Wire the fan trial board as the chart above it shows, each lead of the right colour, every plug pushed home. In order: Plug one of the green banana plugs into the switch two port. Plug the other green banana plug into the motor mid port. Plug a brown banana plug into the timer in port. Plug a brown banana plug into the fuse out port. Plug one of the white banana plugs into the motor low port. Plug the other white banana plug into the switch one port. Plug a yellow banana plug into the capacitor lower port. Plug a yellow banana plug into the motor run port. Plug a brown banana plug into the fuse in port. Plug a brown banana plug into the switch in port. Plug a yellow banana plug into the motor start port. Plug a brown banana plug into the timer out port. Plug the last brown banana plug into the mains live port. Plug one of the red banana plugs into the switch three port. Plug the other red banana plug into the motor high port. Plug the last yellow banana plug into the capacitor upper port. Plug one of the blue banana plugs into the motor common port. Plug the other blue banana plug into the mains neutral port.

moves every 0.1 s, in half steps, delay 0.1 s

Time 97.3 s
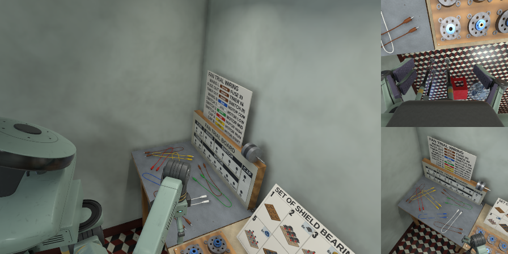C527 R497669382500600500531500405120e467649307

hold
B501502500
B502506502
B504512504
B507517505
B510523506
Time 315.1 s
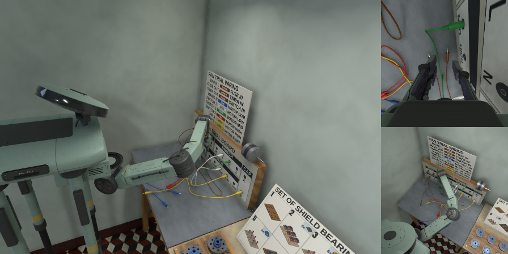C527 R532694532508600505597491524028e500647444

hold
hold
hold
hold
hold
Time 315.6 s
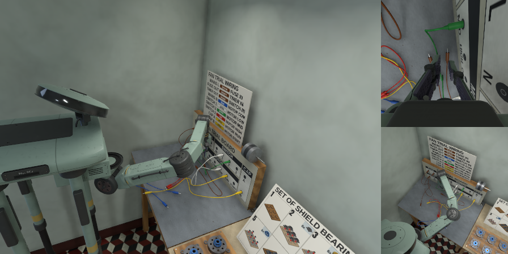C527 R532694532508600505597491524018e500647444

hold
hold
hold
hold
hold
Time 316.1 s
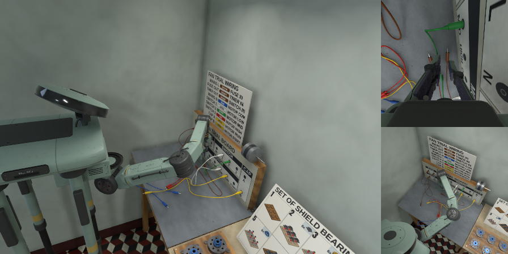C527 R532694532508600505597491524018e500647444

hold
hold
hold
hold
hold
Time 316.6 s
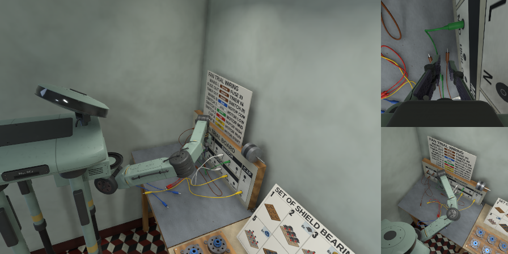C527 R532694532508600505597491524018e500647444

hold
hold
hold
hold
hold
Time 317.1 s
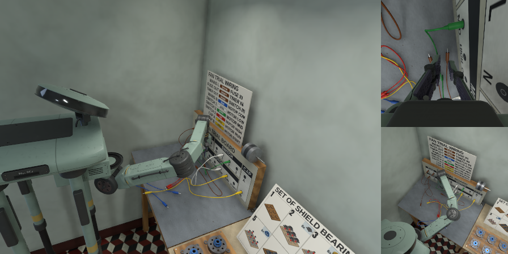C527 R532694532508600505597491524018e500647444

hold
hold
hold
hold
hold
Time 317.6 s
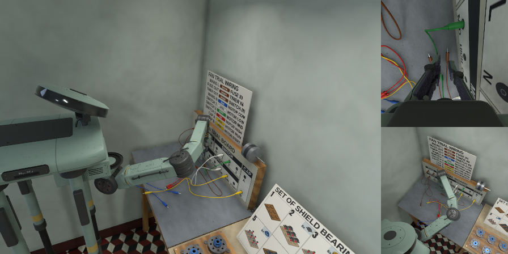C527 R532694532508600505597491524018e500647444

hold
hold
hold
hold
hold
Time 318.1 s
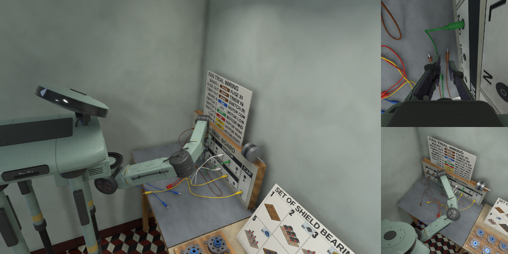C527 R532694532508600505597491524018e500647444

hold
hold
hold
hold
hold
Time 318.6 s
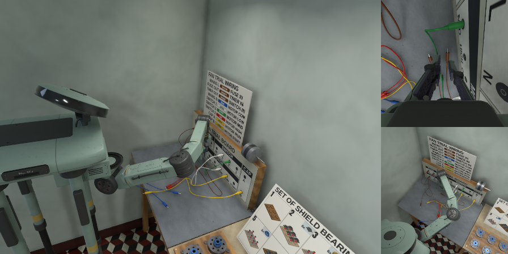C527 R532694532508600505597491524018e500647444

hold
hold
hold
hold
hold
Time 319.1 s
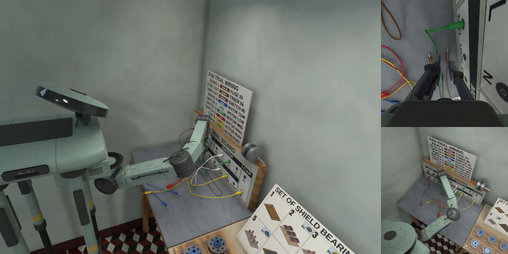C527 R532694532508600505597491524018e500647444

hold
hold
hold
hold
hold
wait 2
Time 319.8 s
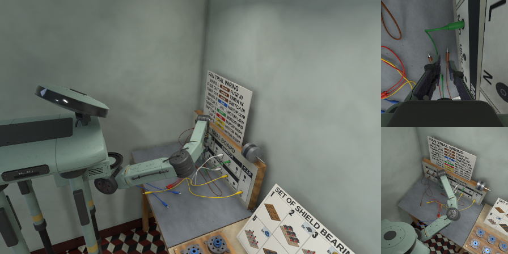C527 R532694532508600505597491524018e500647444

hold
hold
hold
hold
hold
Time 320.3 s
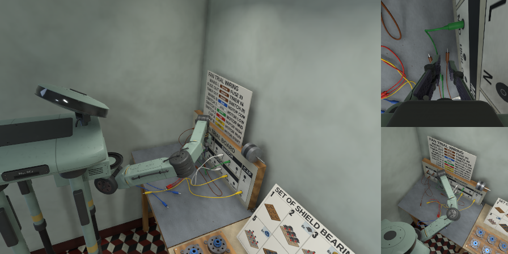C527 R532694532508600505597491524018e500647444

hold
hold
hold
hold
hold
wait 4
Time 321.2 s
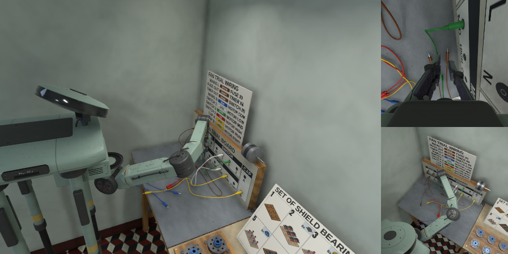C527 R532694532508600505597491524018e500647444

hold
hold
hold
hold
hold
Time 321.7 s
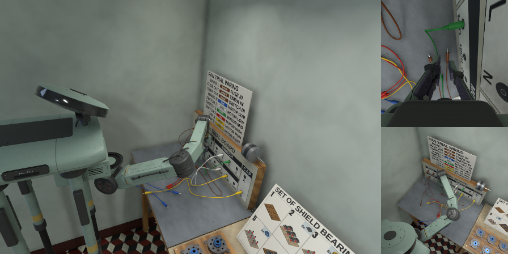C527 R532694532508600505597491524018e500647444

hold
hold
hold
hold
hold
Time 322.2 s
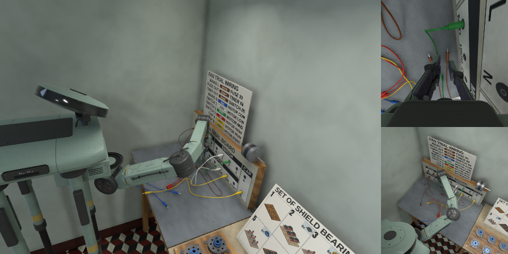C527 R532694532508600505597491524018e500647444

hold
hold
R506506491501500502500
R516516483505502504500
R521534480507502503500
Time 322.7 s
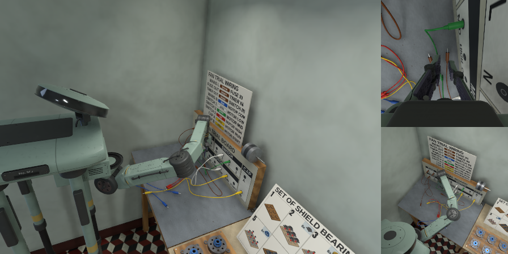C527 R533695532507600505597492524018e500647443

R519548481507502503500
R513556490
R508554497501500502500
R503542501
R500528500
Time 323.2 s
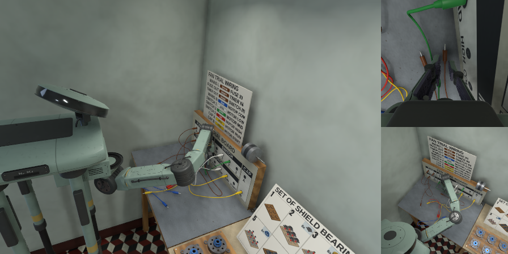C527 R537708528505599509597493522018e502655438

R502516499
hold
R500502500
hold
hold
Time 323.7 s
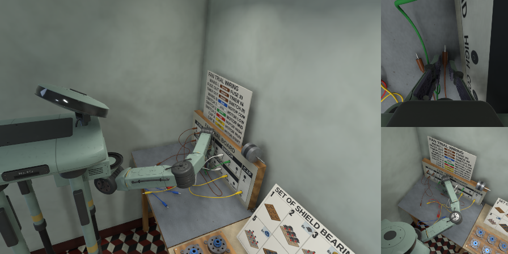C527 R537711528505599509597493522018e503656438

hold
R500500500500500500482
hold
hold
hold
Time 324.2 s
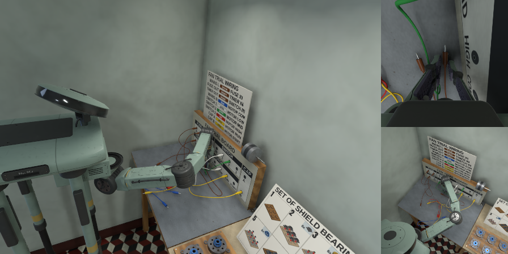C527 R537711528505599509597493522011e502656438

hold
hold
hold
hold
hold
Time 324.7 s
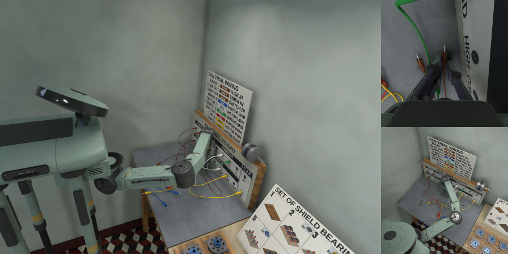C527 R537711528505599509597493522011e502656438

hold
hold
R500482500
R497458499
R491426496500498500500
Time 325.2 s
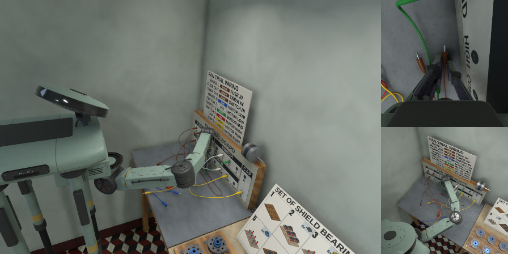C527 R537708528505599509597493522011e502654438

R487404494500494500500
R486388492500488500500
R485384491498482501500e485458510
R481382488500468500500
R476390484500452500500
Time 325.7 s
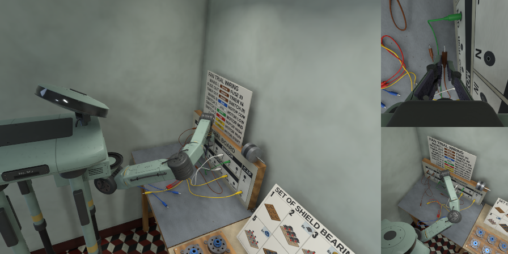C527 R534684526504599510595493530011e499644439

R472416482500436500500
R472446482500426500500
R477476482500422500500
R481494484500422500500
R483500487498422501500
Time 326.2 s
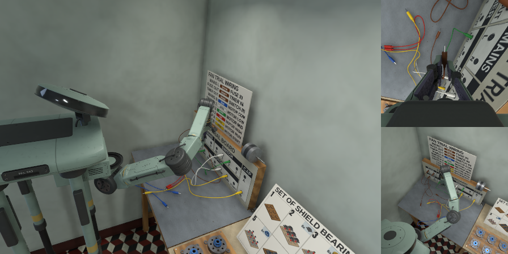C527 R527665522499599511562492578011e497640438

R485500488498420501500
R488498489500420500500
R491498489501418502500e501502506
R493500493500420500500e499496510
R494500494500422500500e495488508
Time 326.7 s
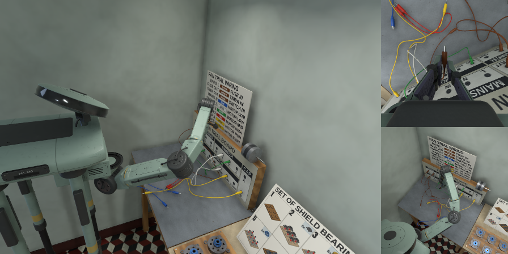C527 R523664518491599507493492599011e498644439

R496498493500420500500e497490511
R497498492500422500500e497490511
R497500495500420500500e494484509
R497498495498420501500e489476509
R499496494498420501500e488474507
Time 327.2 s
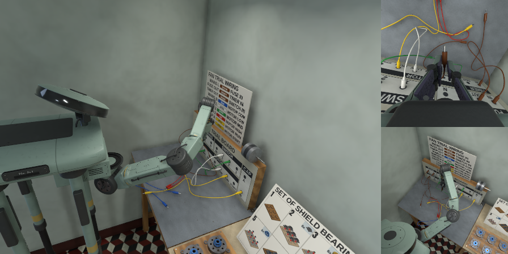C527 R522664517488599499428492569011e497641441

R500498496500420500500e489476505
R500500496500420500500e490482504
R500498496500420500500e490484504
R502498496500422500500e492486503
R503498498500420500500e495490503
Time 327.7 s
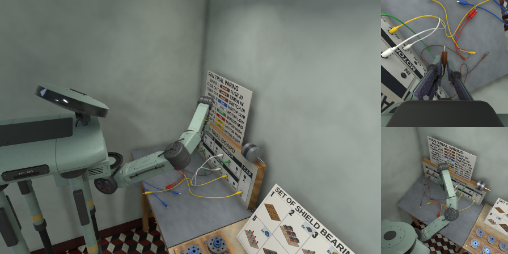C527 R522664515492599491400492502011e495635443

R503500498498420501500e497494502
R505500497498420501500e497496499
R506498499500422500500
R509496499500422500500e502504496
R512498500498418501500e502506496
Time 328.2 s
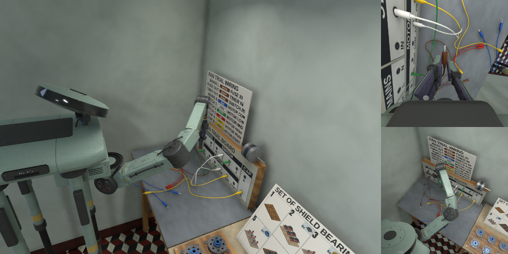C527 R523663515500599487424491435011e494634443

R514498500498418501500e504510495
R517500501498420501500e508514497
R521500503497420499500
R526506507499420498500
R531514509499424498500
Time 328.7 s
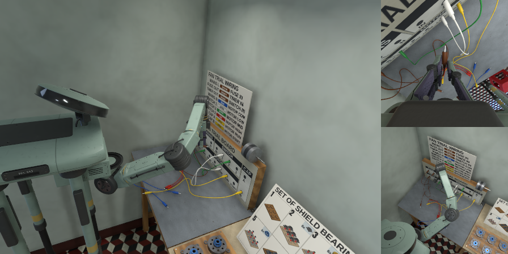C527 R528663515510599489496490401011e496638442

R538524507499434498500
R539534509499448498500
R531534509500470500500
R522528505500488500500
R511514503500496500500
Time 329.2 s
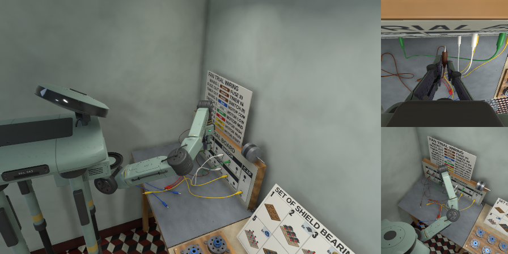C527 R537670517514599494541489409011e499644442

hold
R500500500
hold
hold
R504500502
R508502505
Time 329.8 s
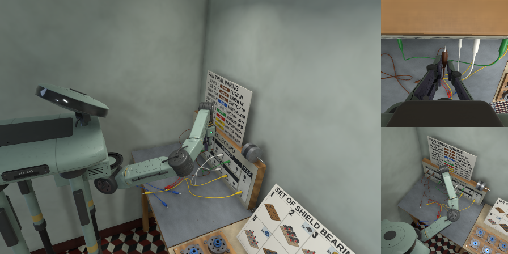C527 R538671518514599494542489410011e499644443

R509502506
R509502506
R510500505
R510500505
R510500505502500496500
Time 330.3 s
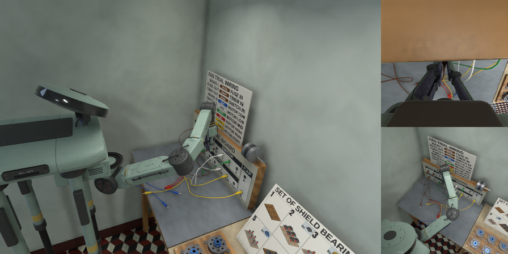C527 R540672519514599494542489410011e499645445

R510500505503500493500
R510502505504498491500
R510500505504498491500
R510498505505498492500
R514498508505500492500
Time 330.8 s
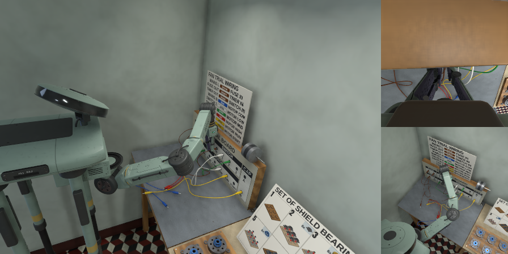C527 R542672520519598496542488410011e499645444

R517500508
R517502508
R514502508
hold
R510502505
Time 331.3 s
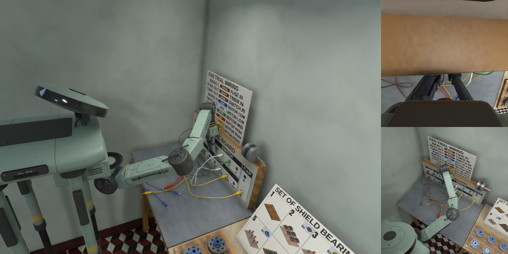C527 R544671520520598497541488410011e499645445

R507502503
R501502502
R498502501
R497502499
hold
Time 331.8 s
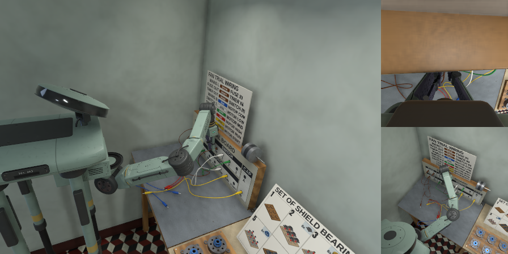C527 R543672520522598498541489410011e499645443

hold
R498502501498498501514
hold
R500500500501500502500
hold
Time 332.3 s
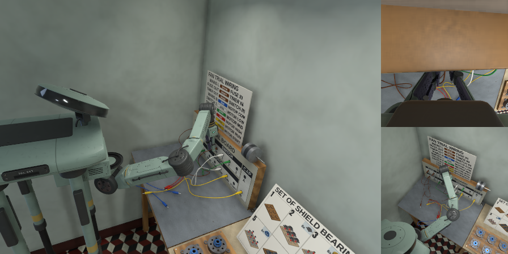C527 R543672520522598498542488410021e499645443

hold
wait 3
R490488499500502500515
R479472497500510500500
R465460496500530500500
R455460500500550500500
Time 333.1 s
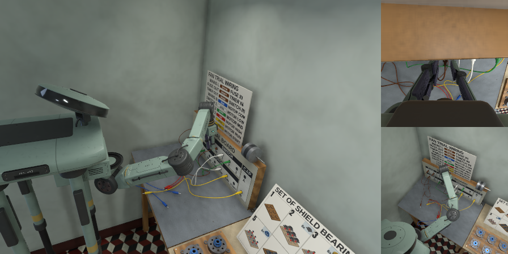C527 R541669520521598498539489409030e499643443

R455470504501566502500
R464486506501574502500
R469498507501580502500
R470502509501580502500
R472506508503578501500
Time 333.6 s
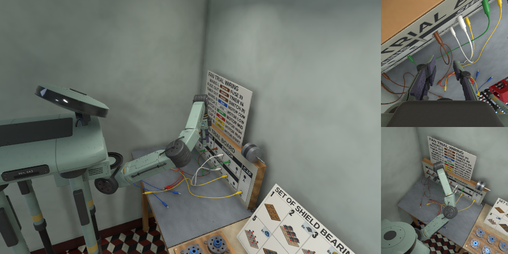C527 R530663521515598486473490404040e495635450

R472508508503578501500e492488514
R472512508503580501500e492488510
R472514508503580501500e493490507
R472514508502580499500
R474514507502580499500
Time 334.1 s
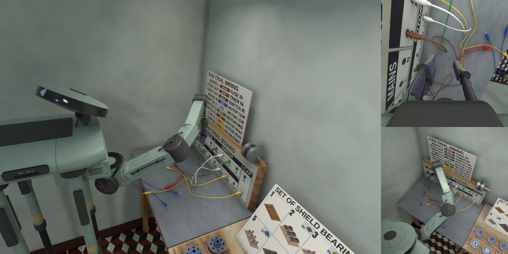C527 R523666523503598482416492446040e493633453

R473516505503580498500
R473518505503578498500
R471518506502578499500e502500487
R473520505502578499500e508512486
R473520505502580499500e510516482
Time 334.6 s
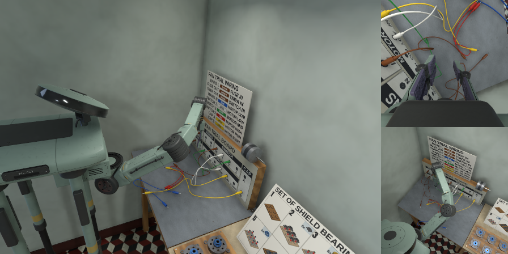C527 R515670525492599485401495516040e493632450

R471520506501582497500e511518479
R471518506499580498500e509516480
R473518505500578500500e508516479
R473518505500578500500e506516475
R472518504499578498500e506516475
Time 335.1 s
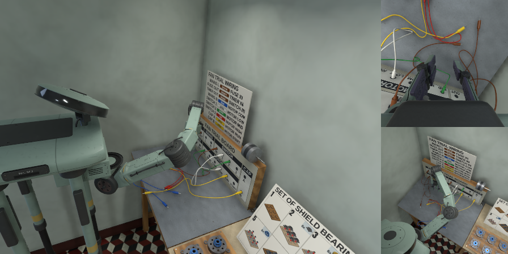C527 R507676527486599494438496578040e495636444

R471518506499578498500e510522478
R471518506499580498500e505514478
R471518506499580498500e504514481
R468516506497580499500e503512482
R468516506498580501500e507518484
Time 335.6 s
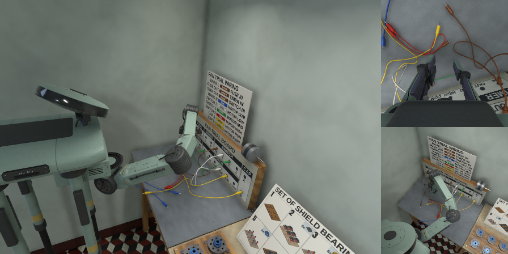C527 R500680528487599502498498600040e496640439

R470514505498578501500e507518489
R471520506498578501500e505514490
R473524505498574501500e498500489
R475534506498564501500e503512493
R480540503498550501500e508522497
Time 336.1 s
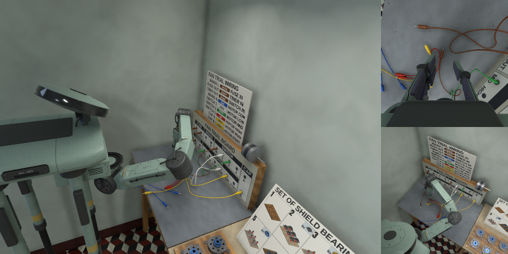C527 R492686530492599509569499572040e498643435

R488540503498530501500e508518497
R496532500500514500500
R497518499
R500506500500502500500
hold
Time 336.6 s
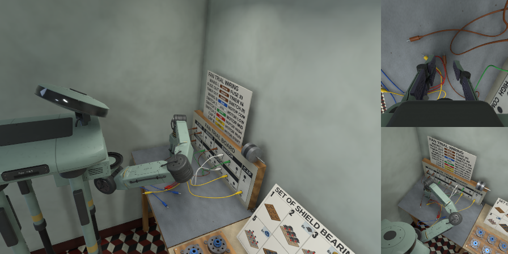C527 R489694530493599510582500557040e499646435

hold
R494500494500492500500
R488500489500482500500
R478500480500466500500
R472500477500454500500
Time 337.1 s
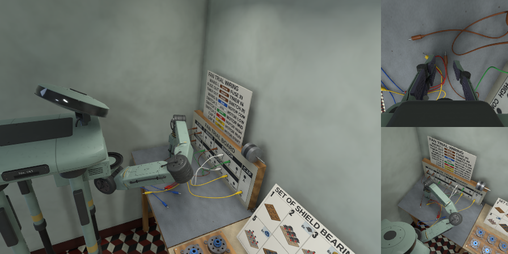C527 R488694529493599509579500562040e499647434

R467500473500444500500
R467500473498440501500e511532498
R469500477499446503500e510530501
R477500482499456503500
R483500487500468500500
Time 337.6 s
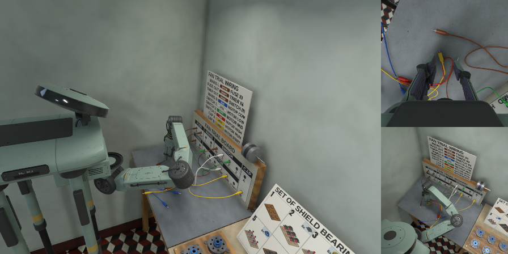C527 R480694523489599505541500591040e501653432

R489500493500480500500
R496500498498490501500
R499500498
hold
hold
